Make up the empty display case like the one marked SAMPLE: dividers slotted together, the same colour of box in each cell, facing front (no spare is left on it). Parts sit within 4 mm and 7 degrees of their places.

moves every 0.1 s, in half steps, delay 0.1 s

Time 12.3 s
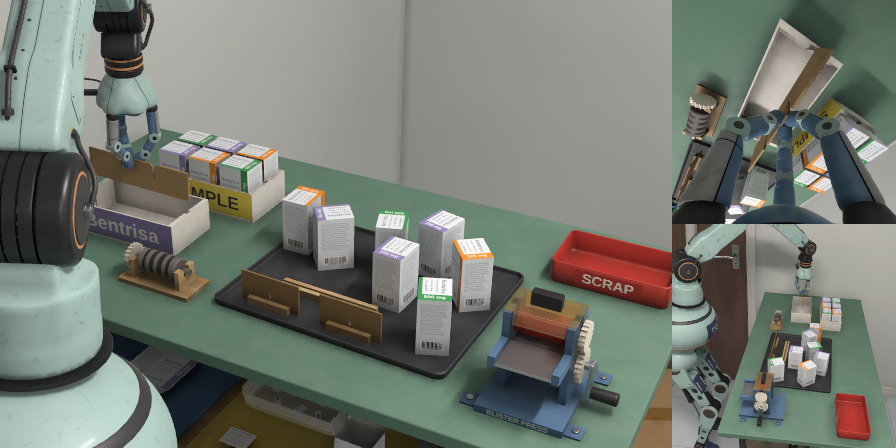C529 R414683630498600502545500589000t500492646i506504645m495504645e419573557

R498522501
R500518500
R500514500m519481482
R502508499
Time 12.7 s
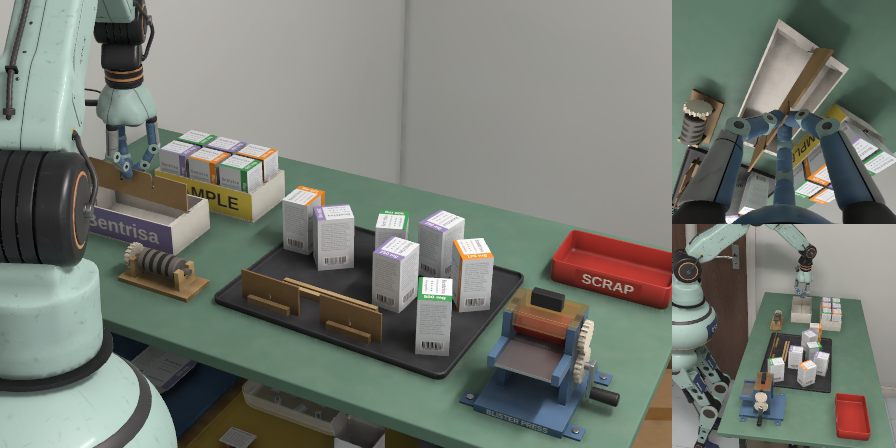C529 R413687630497600501546501589000t500492646i506504645m495504645e419575559

R502504499
R502506499
R500512500
R500520502499500498500
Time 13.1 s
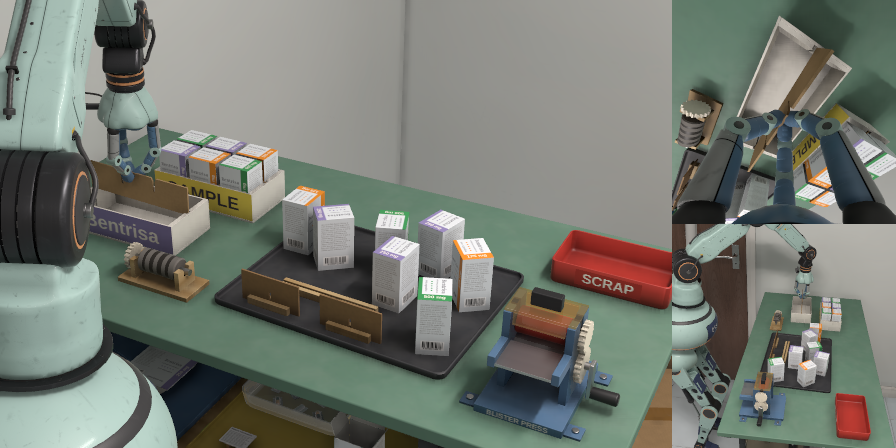C529 R414688630497600501546501589000t500492646i506504645m495504645e419575559

R498526501497500495500i481481481m518480482
R496534501497500495500
R498538501
R500536500500500498500
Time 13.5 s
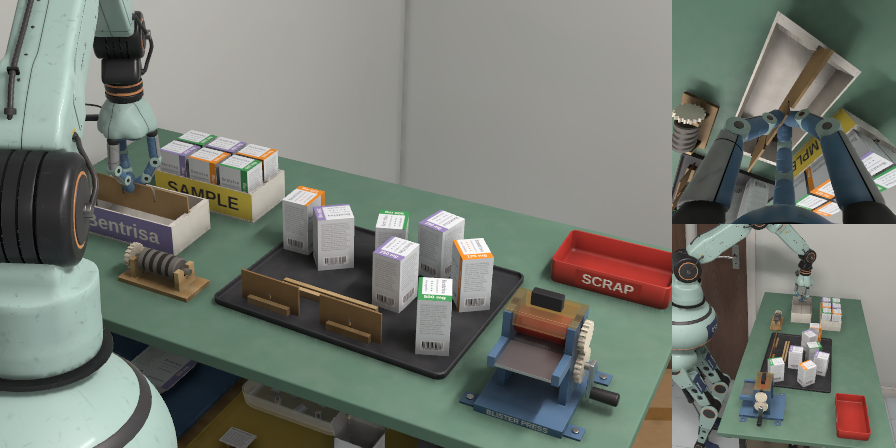C529 R413695630500600499546501589000t500491646i506504645m495504645e418580562

R500532498
R498520500
R500506500
Rt501524484i482481482m517480482
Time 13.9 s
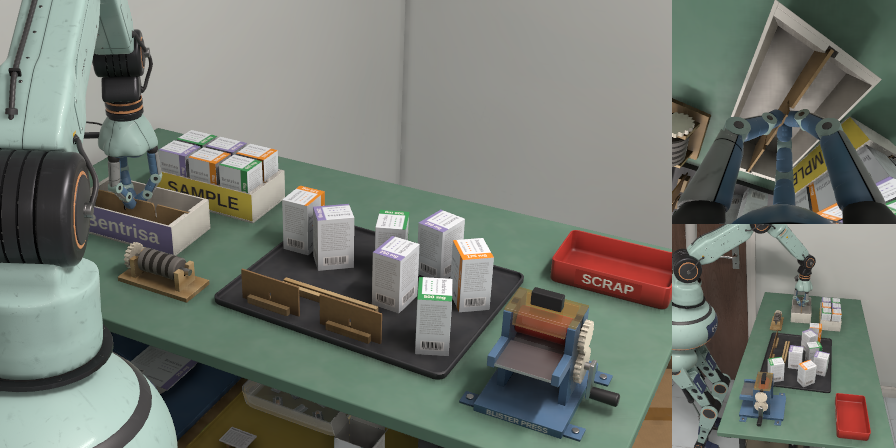C529 R413700630500600499546500589000t500491646i506504645m495504645e418583563

hold
Rt501519489i486485487m515488488
Rt500507497i495495497m505494497
Rt500499500i501501500m499500500
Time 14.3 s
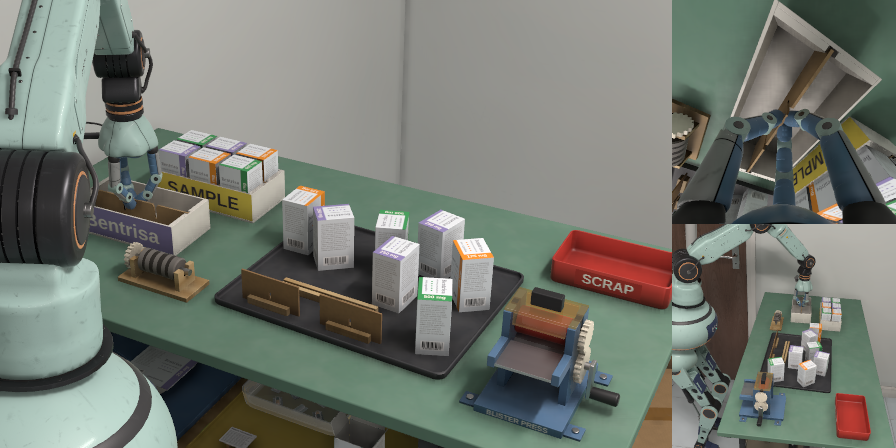C529 R413700630500600499546500589000t500491647i506504645m495504645e418583563

Rt500497500i503501500m497501500
Rt500495499i504502499m496502499
Rt500491499i509504500m490505500
Rt500491499i509505500m489505501
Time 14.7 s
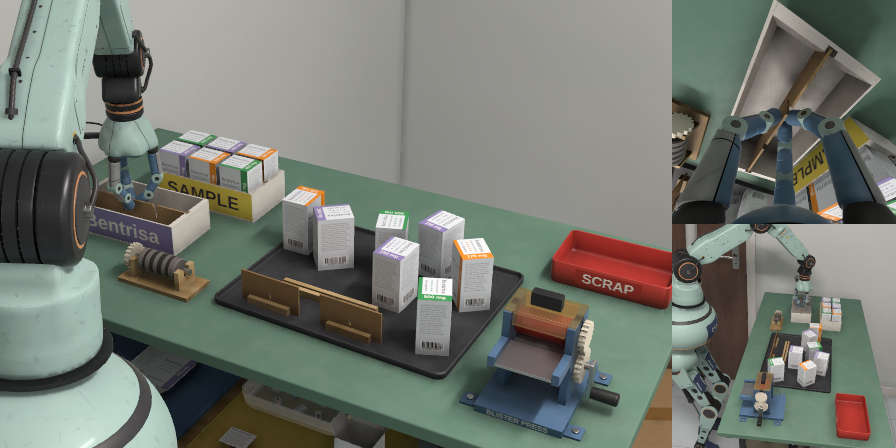C529 R413700630500600499546500589007t500487647i509506645m492506645e418583563

Rt500495500i506503501m493503501
R500498500t500499500m497501501
R500484500
R500470500
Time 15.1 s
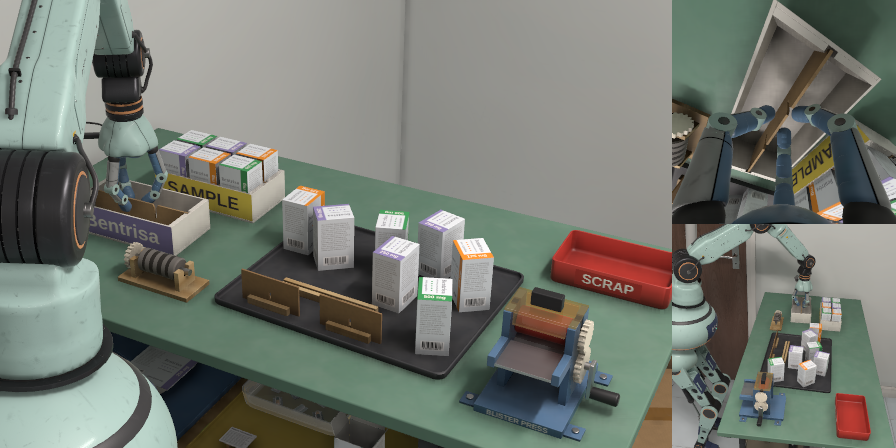C529 R413700630500600499546500589023t500480646i516510646m483510646e418582563

R508464492
R521464481
R546468458
R566474436500502500500
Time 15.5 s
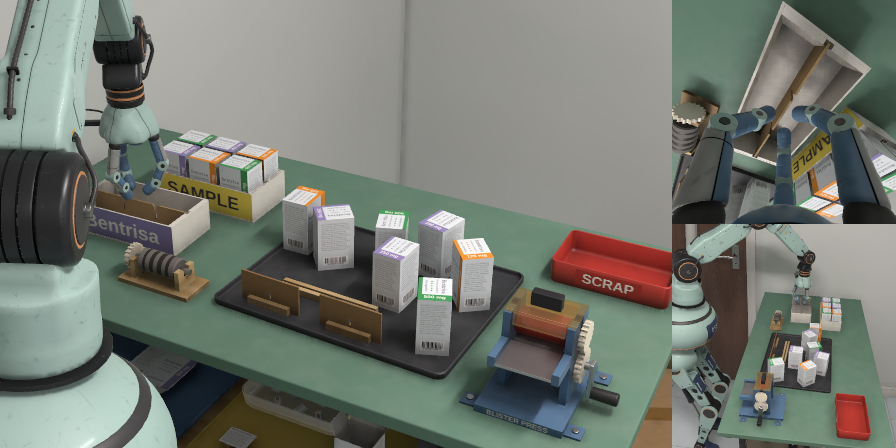C529 R417692627500600500546500589023t500480646i516510646m483510646e421574558

R579480423
R584484420498502500500
R587490419498502500500
R585494418498502500500
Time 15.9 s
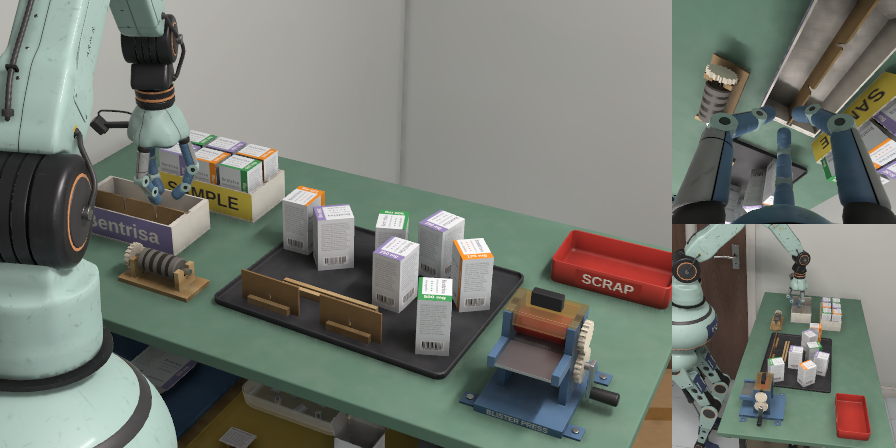C529 R434688610500600500547500588023t500480646i516510646m483510646e430563548

R585496418500504500500
R585496418
R587498417
R587502417498502500500
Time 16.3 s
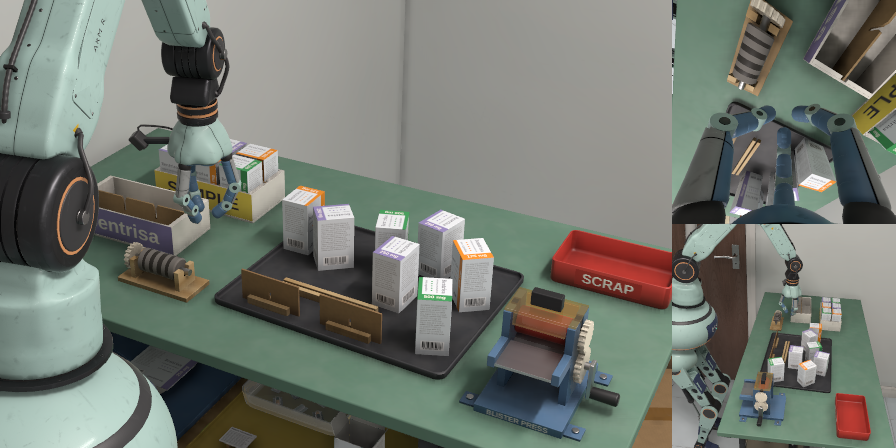C529 R452687592500600501549499587023t500480646i516510646m483510646e439556539

R587506419
R584508420499502498500
R581512424
R574518428500502498500
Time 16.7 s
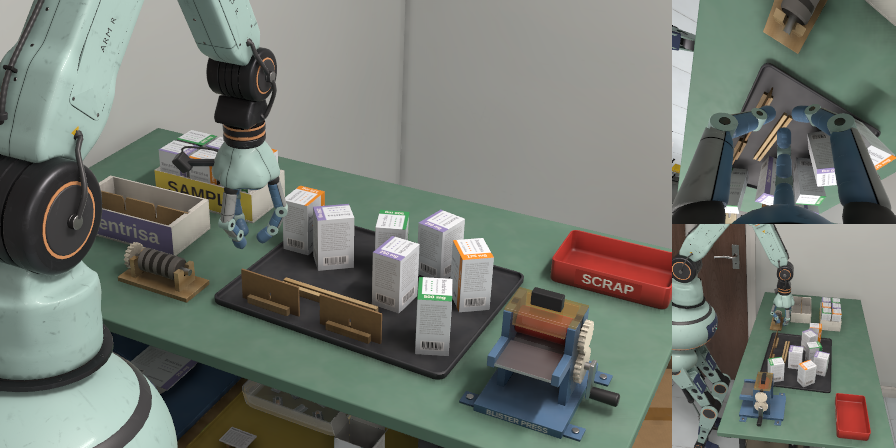C529 R470689574500600500550499587023t500480646i516510646m483510646e448554532

R552522449
R530522471
R513514489
hold
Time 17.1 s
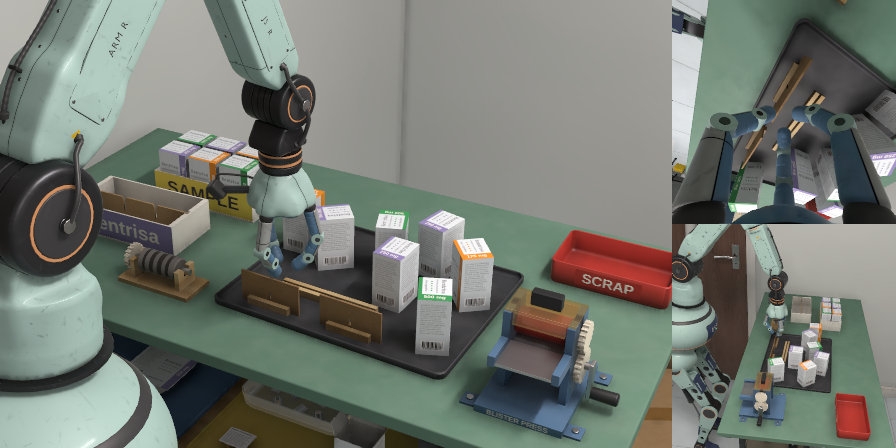C529 R480693564500600501550499586023t500480646i516510646m483510646e454555530

hold
R498514500
R498528500498502500500
R500532502
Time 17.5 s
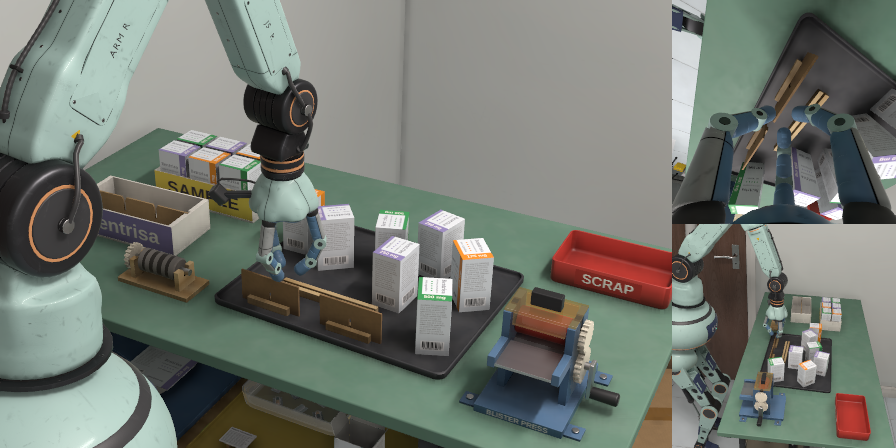C529 R480695564501600500550499586023t500480646i516510646m483510646e455557532

R500528502500500500500
R500516500
hold
hold
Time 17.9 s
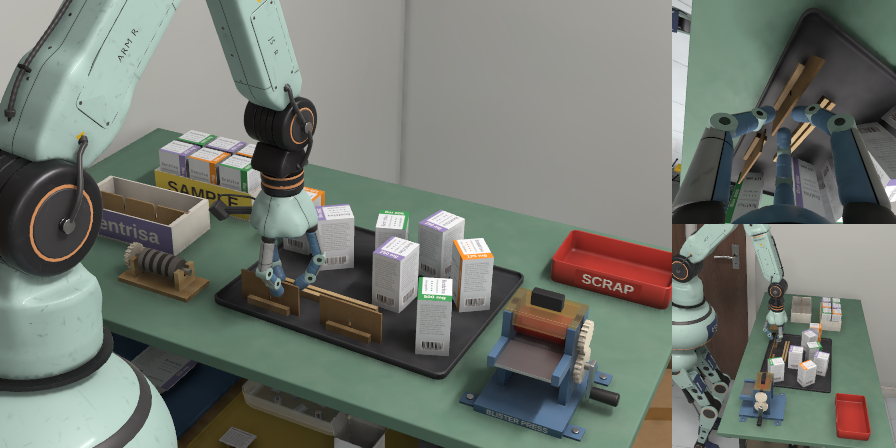C529 R480700565501600500551500586023t500480646i516510646m483510646e456560534

Rt500504500i497498500m503498500
hold
Rt500504500i496498500m504498500
Rt500504500i496498500m504498500
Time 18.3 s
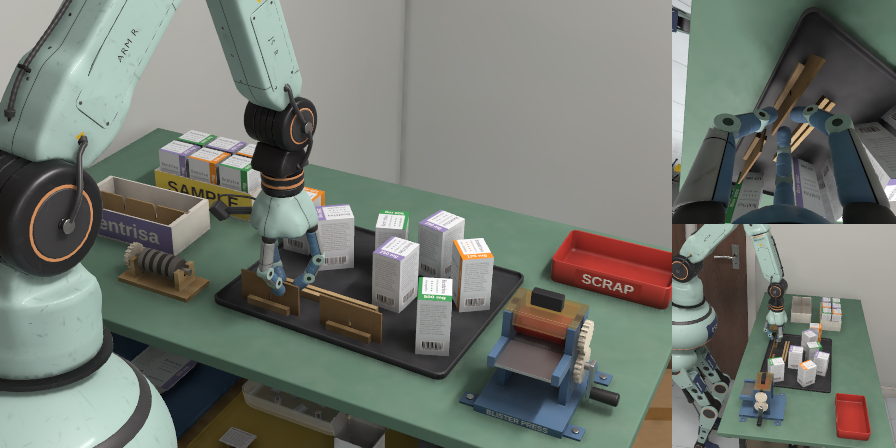C529 R480700565501600500551500586017t500484646i514508646m486508646e456560534

Rt500504500i496498500m504498500
Rt500504500i496498500m504498500
Rt500504500i496498500m504498500
Rt500504500i496497500m504498500
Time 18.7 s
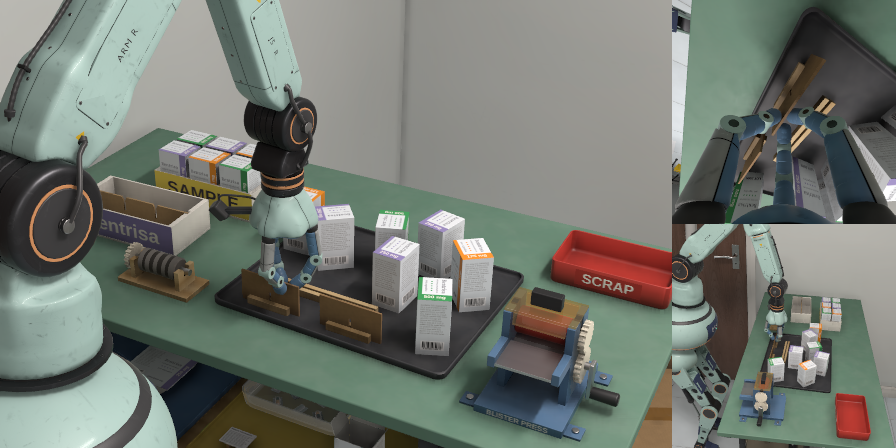C529 R480700565501600500551500586008t500488646i510506647m490506647e456560534

Rt500499500i496497500m504497500
Rt500499500i500499500m504497500
Rm505496500
Rt500507497i493496496m506496496
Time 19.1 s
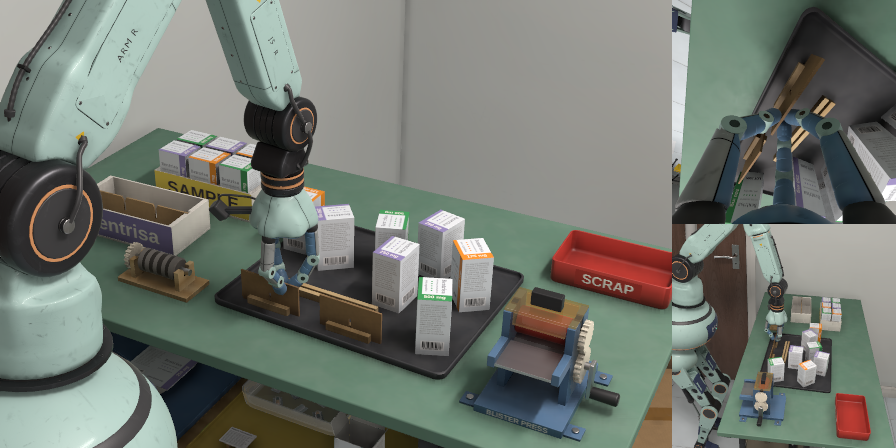C529 R480700565501600500551499586005t500487647i508505647m493504648e456560534

Rt500516492i482489488m516490487
Rt500523487i473484479m524485478
R500498500t500523486i473484477m526484477
R500482500m525485478
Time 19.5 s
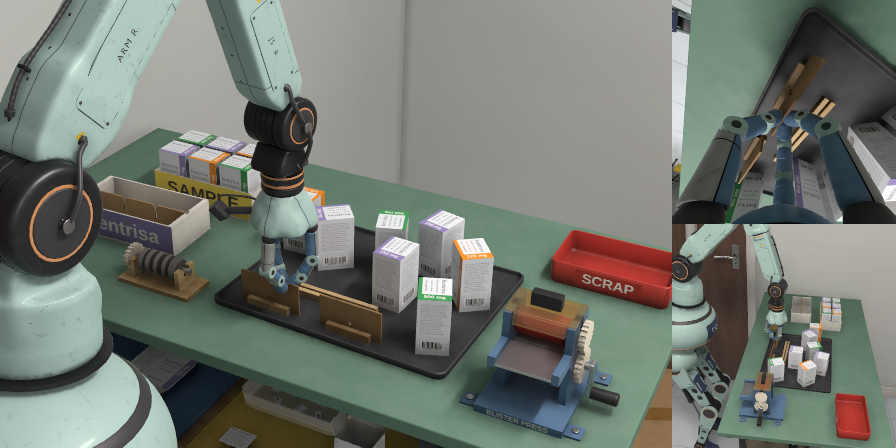C529 R480700565501600500551500586000t500490646i506504646m495504646e456560534

R500462500
R497434503500502500500
R487414509500508500500
R465414530500524502500
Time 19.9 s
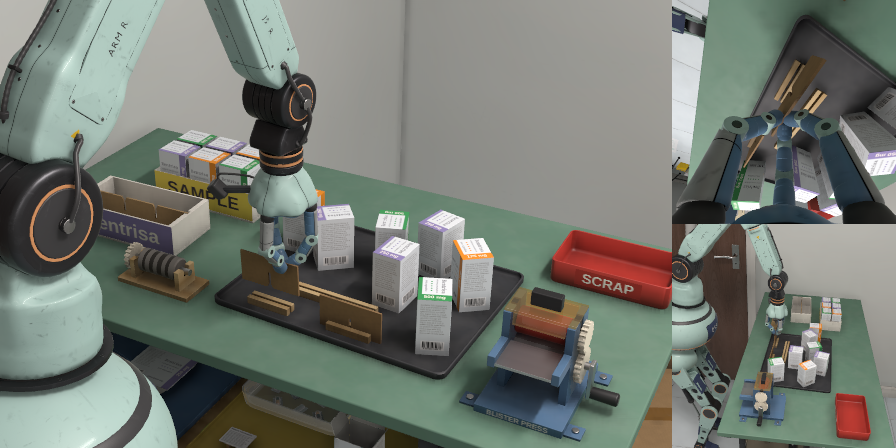C529 R479687566501600500553499585000t500491646i505504646m495504646e450552527

R445428552498542501500
R428448571496554501500
R416464580498562501500
R408480584498566501500
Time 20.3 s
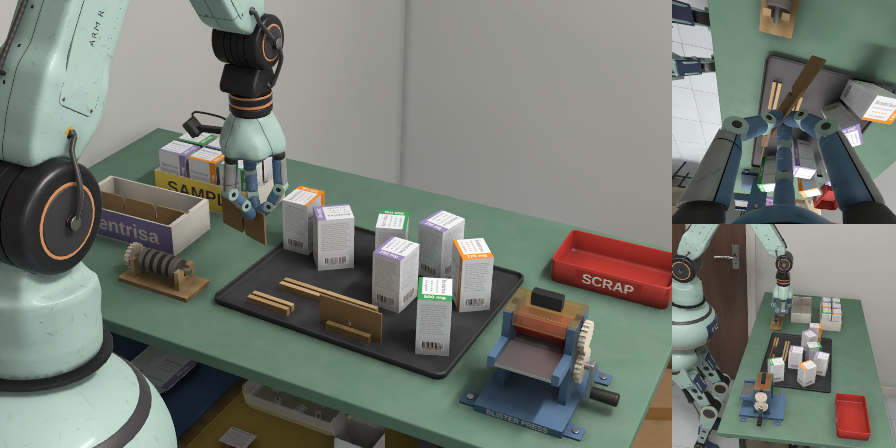C529 R464674580500600499581500559000t500491646i505504646m495504646e440548527

R407492584498568501500
R406500587498570501500
R407506588498570500500
R406514585498570500500
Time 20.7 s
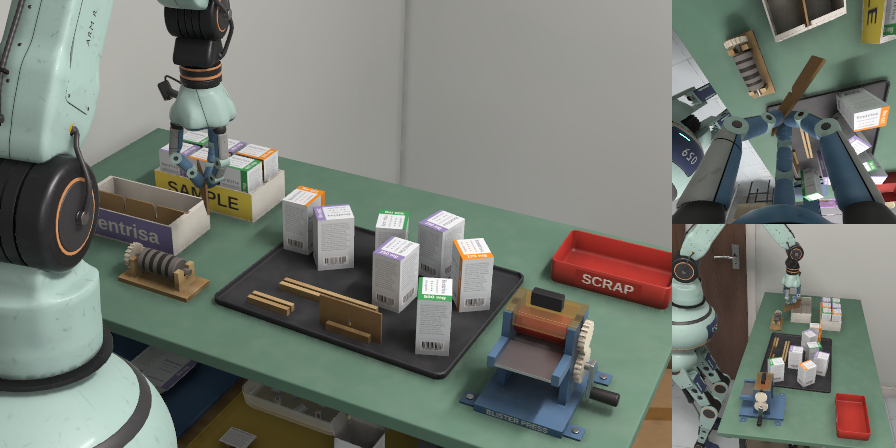C529 R445673598499600496599501512000t500491646i505504646m495504646e433553537

R407520584498568500500
R413528581498564500500
R421534575498558500500
R444534552500542500500
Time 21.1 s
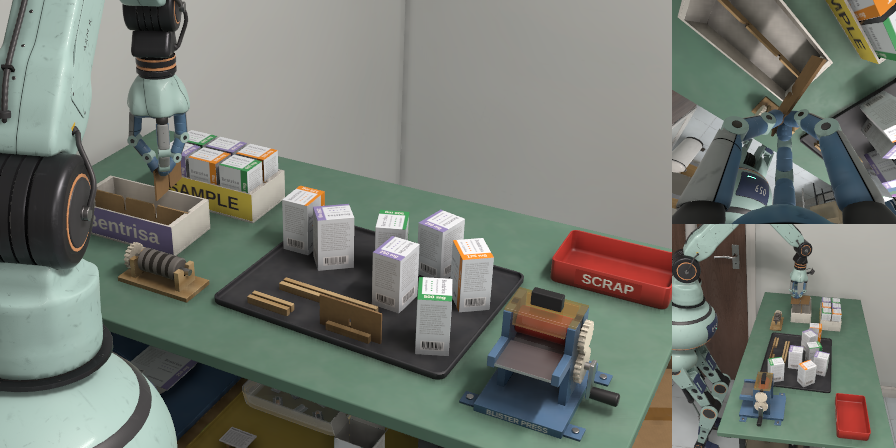C529 R426678616498600494594500465000t500491646i505504646m495504646e425564550

R468530529500524500500
R487518511502512500500
hold
R500500500
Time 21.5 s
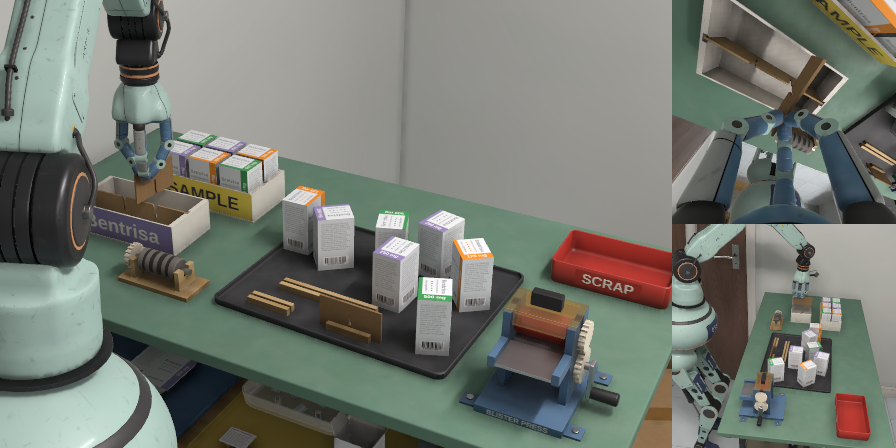C529 R422682619498600495589500454000t500491646i505504646m495504646e423568553

hold
R500502500
R501504496501498502500
R500506494503498503500
R500512494503498503500
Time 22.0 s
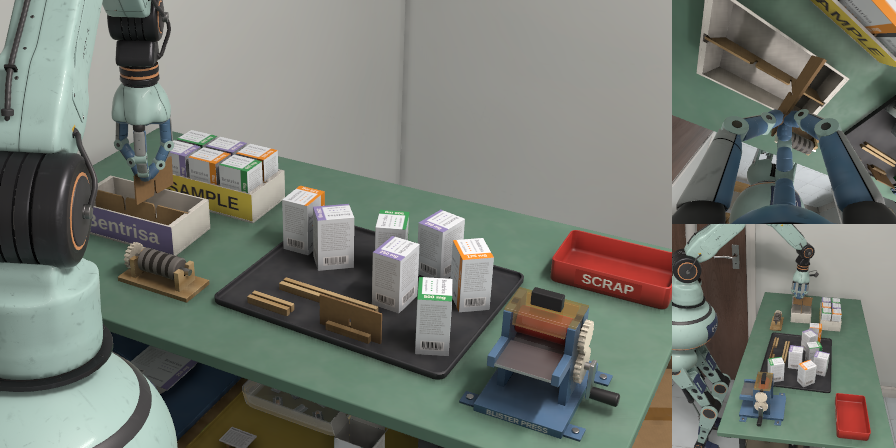C529 R421683619497600496589501455000t500491646i505504646m495504646e424567553

R499518498
R500518500
R500514502
R502510500
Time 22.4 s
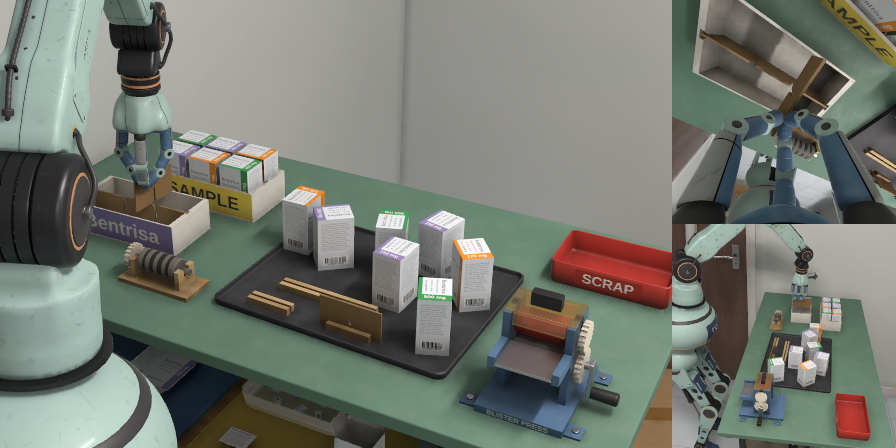C529 R421686619496600497590502456000t500491646i505504646m495504646e424569554

R501506502
R500506502
R498510500502500499500
R499516496505500497500
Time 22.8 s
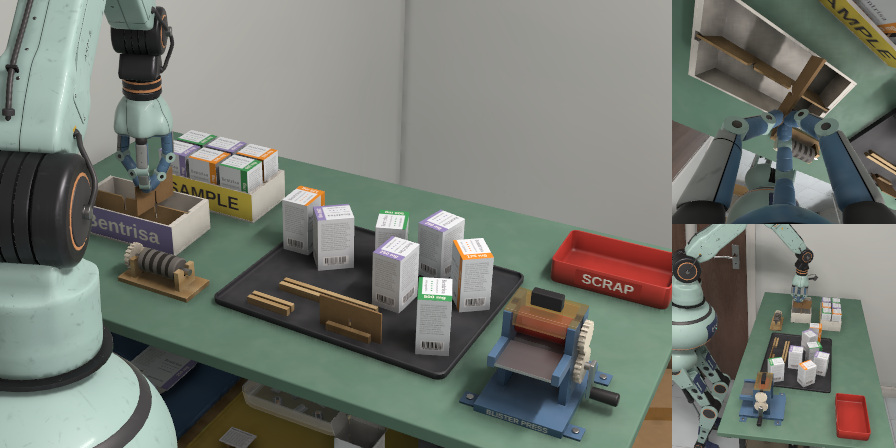C529 R421688619496600497590502456000t500491646i505504646m495504646e424569555

R500520494507500496500
R498526493507500496500
R497530497505500497500
R500532498502500499500
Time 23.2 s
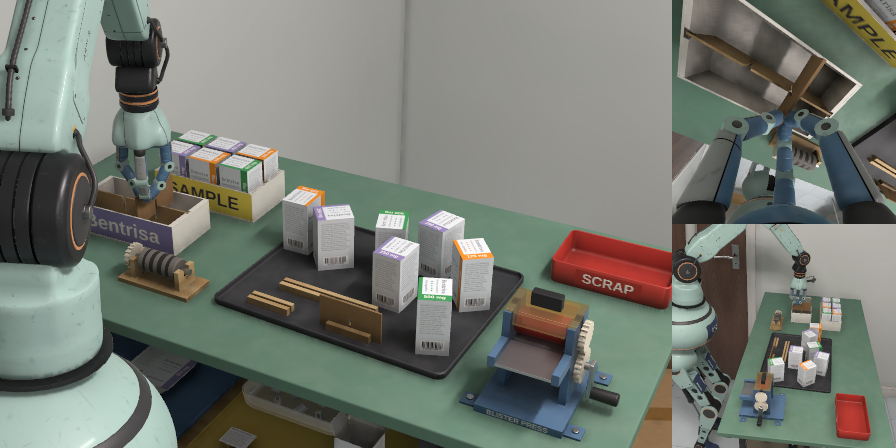C529 R421693618499600502590502456000t500491646i505504646m495504646e423570555

R500530500
R500522500
R500512500
hold
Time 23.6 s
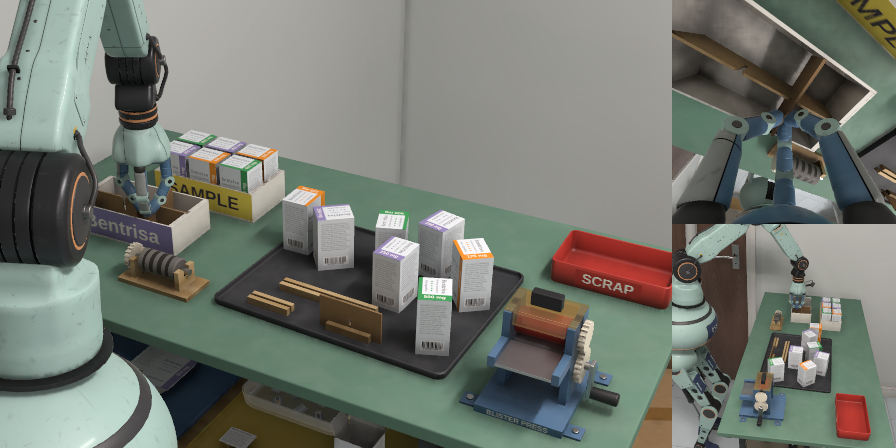C529 R421698618499600502590502456000t500491646i505504646m495504646e423573557

R500502500
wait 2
Rt500505496i491494494m508495494
Rt500492498i505502501m495502501
hold
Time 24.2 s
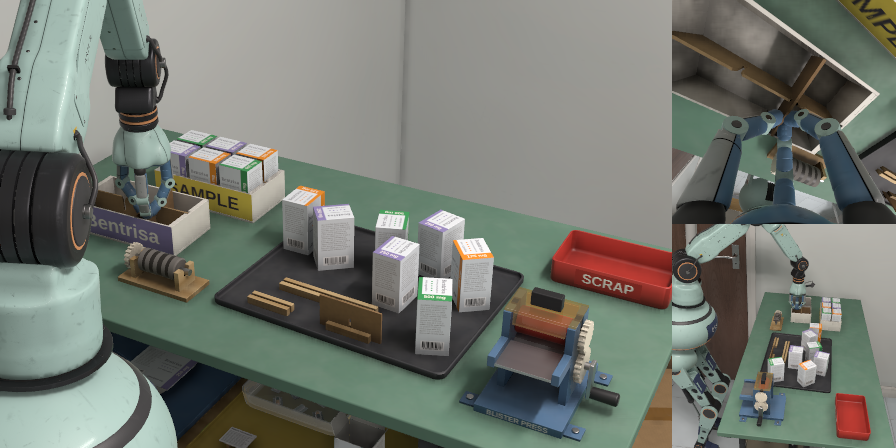C529 R421699618499600503590502456002t500488646i506504646m494504646e423573557

Rt500492498
Rt500492501
Rt500496502
hold
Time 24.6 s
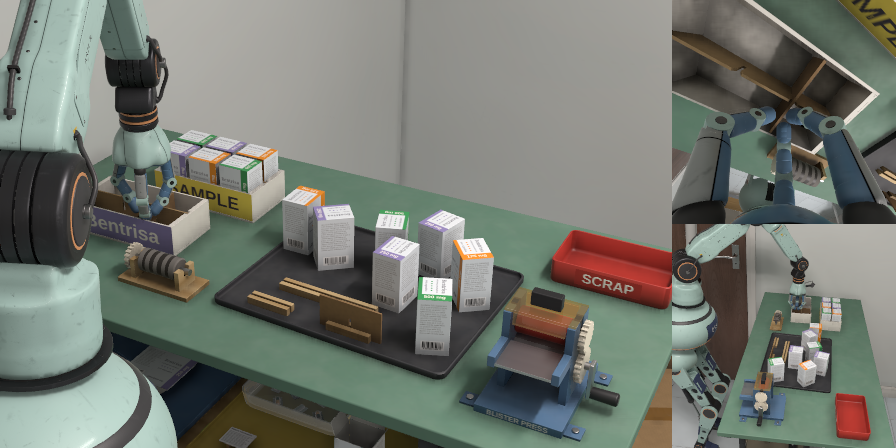C529 R421699618499600503590502456014t500478645i510506647m490506647e423573557

Rt500501502
hold
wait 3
R500486500
R502470499
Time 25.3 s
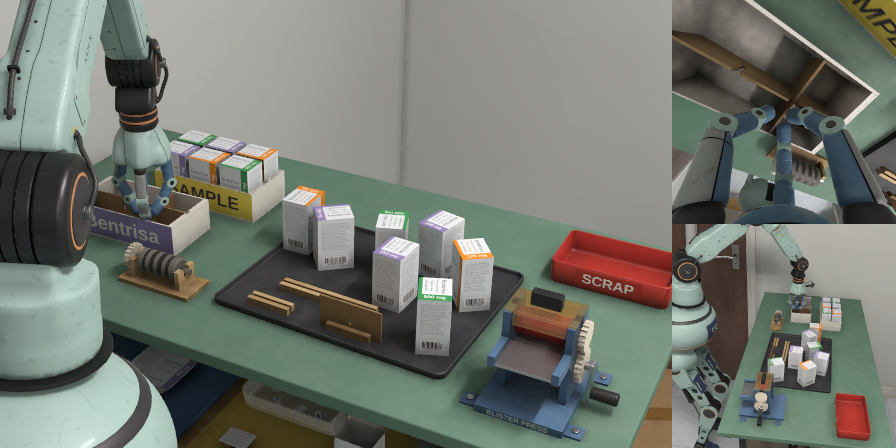C529 R421699618499600502590502456013t500479647i510506647m490506647e423572557

R505462495500502500500
R513464491500508500500
R534474473500522500500
R555486452498534501500
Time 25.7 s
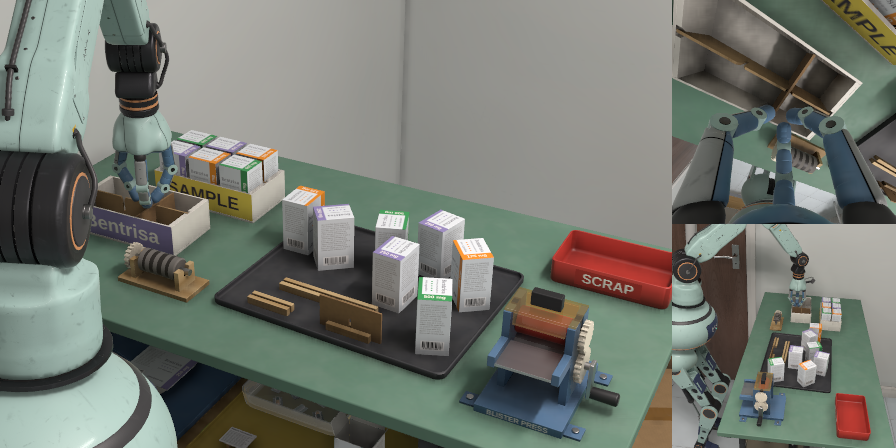C529 R423691616499600503588502452013t500479647i510506647m490506647e425567552

R574490438498544501500
R586490429498552500500
R589492426498556500500
R589494426498556500500
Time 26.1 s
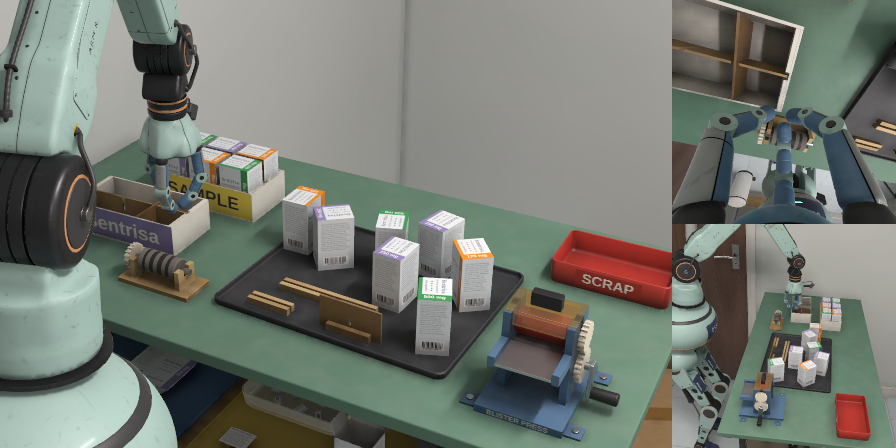C529 R440689602499600502566502425013t500479647i510506647m490506647e433559544

R587496425498554500500
R589498426498554500500
R589498428498554500500
R589500428496554499500
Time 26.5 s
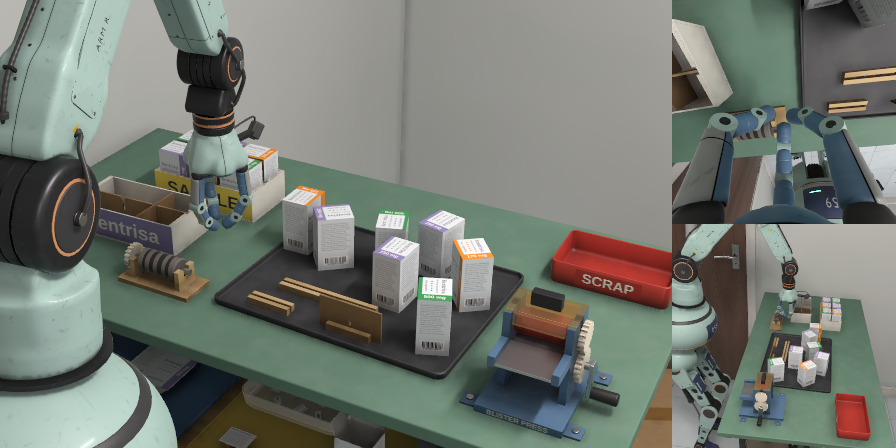C529 R459688586499600502530502405013t500480647i510506647m490506647e443555536

R589500428496554499500
R589502428498554500500
R587504427499554498500
R589506426499554498500
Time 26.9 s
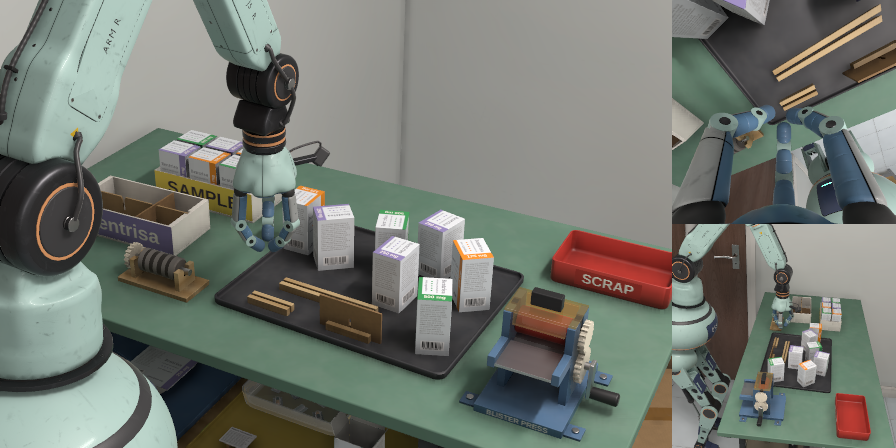C529 R478688570499600501489501401013t500480647i510506647m490506647e452553529

R584512431498552500500
R574516438496546499500
R553520456497532497500
R531520475499518498500
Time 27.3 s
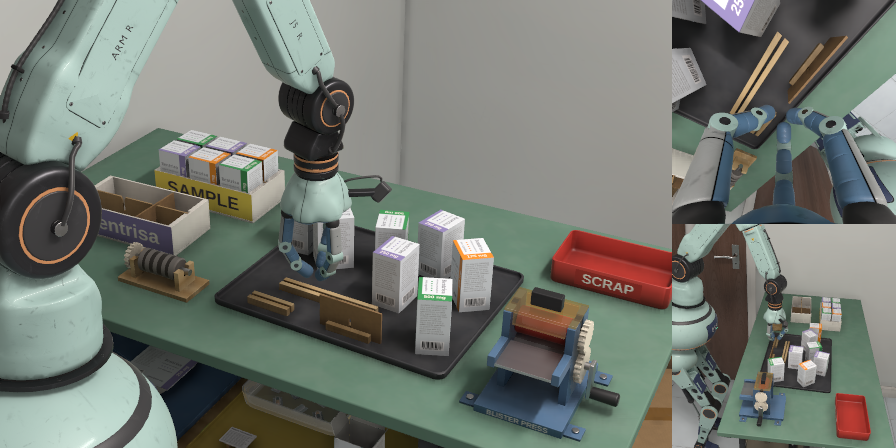C529 R495691555500600500454500411013t500480647i510506647m490506647e461555524

R513512491
hold
R500500500
R500500500500500500500
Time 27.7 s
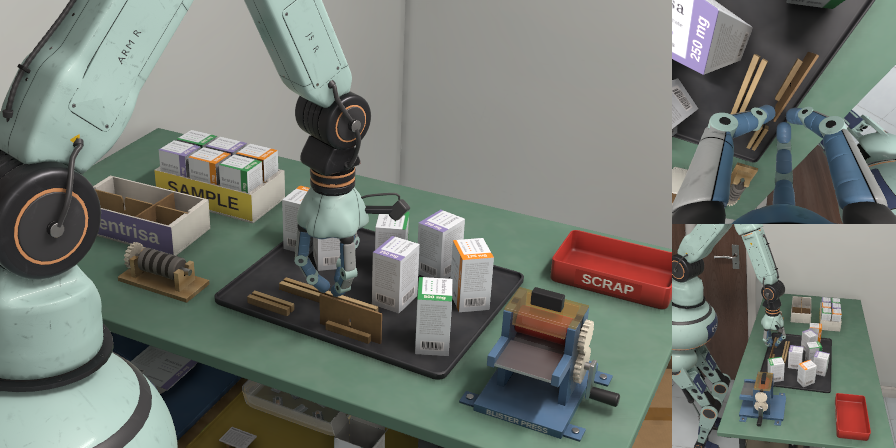C529 R497693553500600500450500414013t500480647i510506647m490506647e462556524

hold
hold
R502514500t500501500i506504500m493504500
R502528500
R502534500
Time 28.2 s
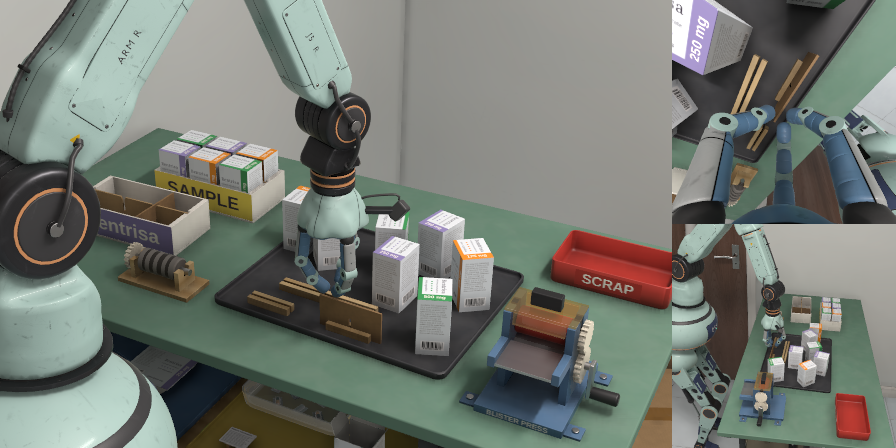C529 R497695553500600500450500414017t500480647i512507647m488507646e464558526

R500530500
R500516500500502498500
hold
hold
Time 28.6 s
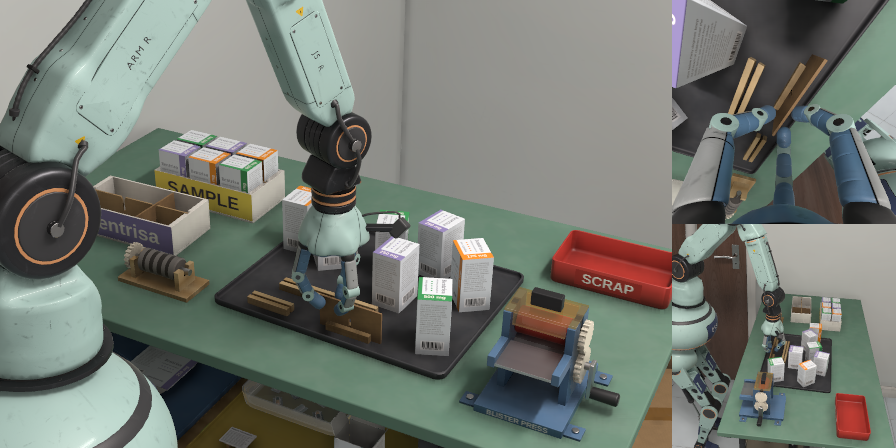C529 R498700553501600500449501414023t500480647i516510647m483510647e466561527

R500500500t500506500i496497500m504498500
hold
Rt500506500i495497500m504497500
Rt500506500i495497500m505497500
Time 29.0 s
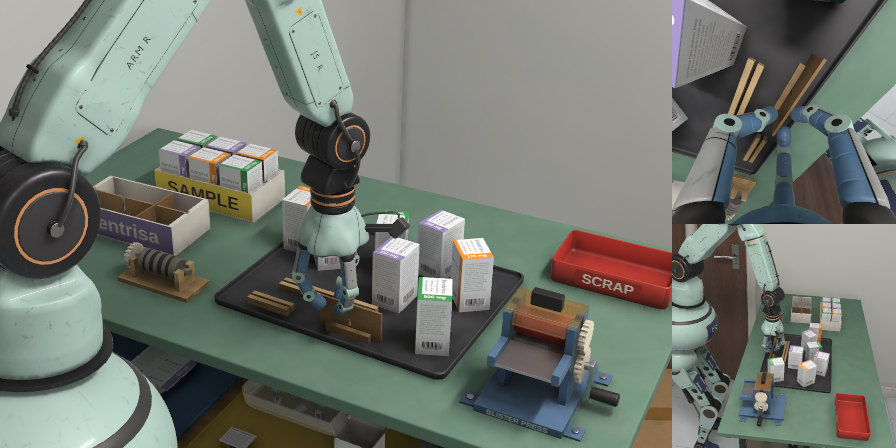C529 R498700553501600500449501414015t500485647i513507647m486508647e466561527

Rt500506500i495497500m505497500
Rt500506500i495497500m505497500
Rt500501499i499500499m505497499
Rm506496499
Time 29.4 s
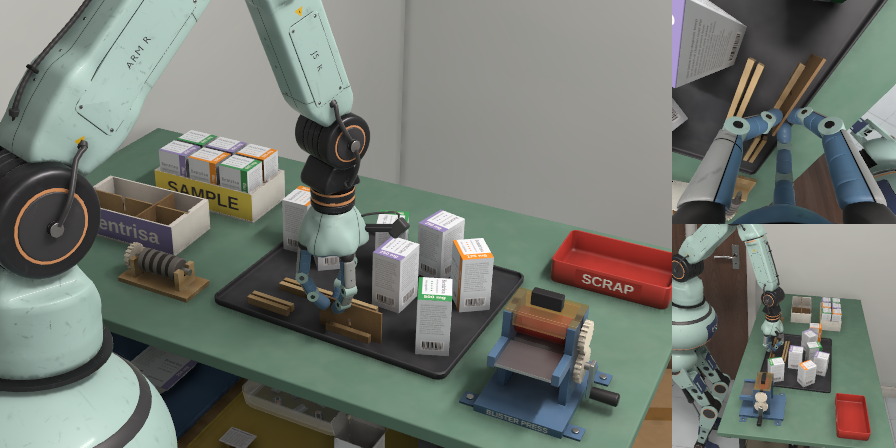C529 R498700553501600500449501414006t500490648i509506648m490506648e466561527

Rt500502499i498498499m504497499
Rt500513494i487492493m511493493
Rt500522488i477486484m520488484
Rt500527483i472483477m526483476
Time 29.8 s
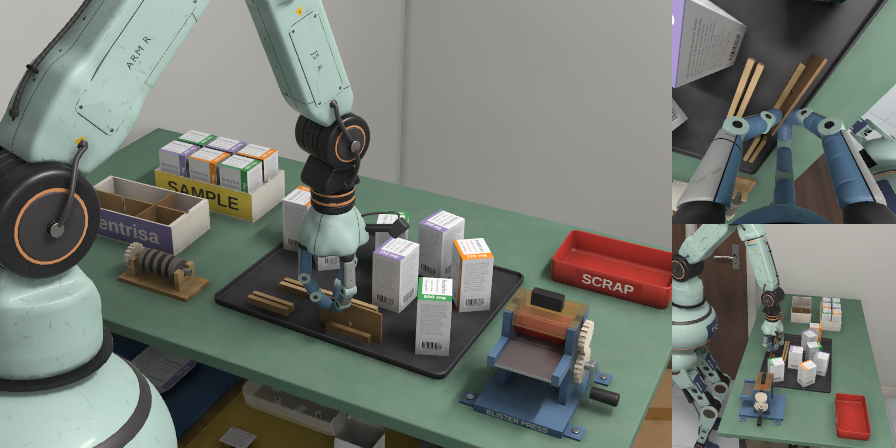C529 R498700553501600500449501414002t500491647i507505646m494505647e466561527

R500498500t500525484i474483478m525483477
R500484500m524483478
R500466500i476483479
R498452500t500524485
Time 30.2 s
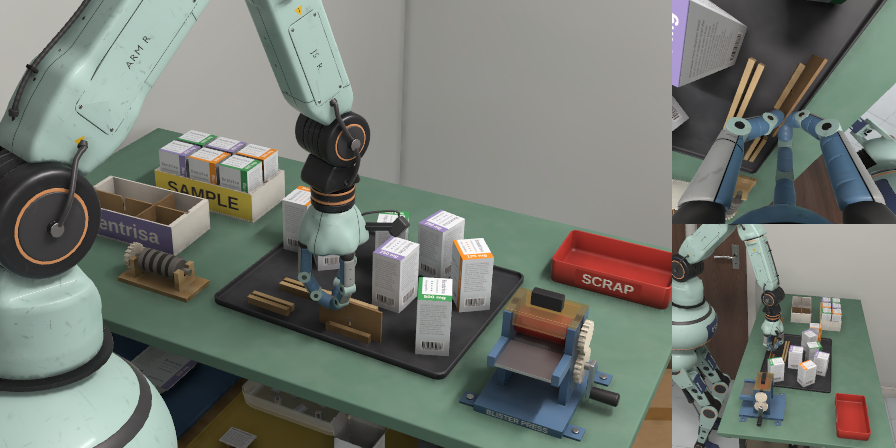C529 R498698553501600500449501414000t500492647i505505645m495505646e464558526

R493448504500496500500
R472454522500484502500
R450464541498474501500
R427474560498462501500i476482479m523482479
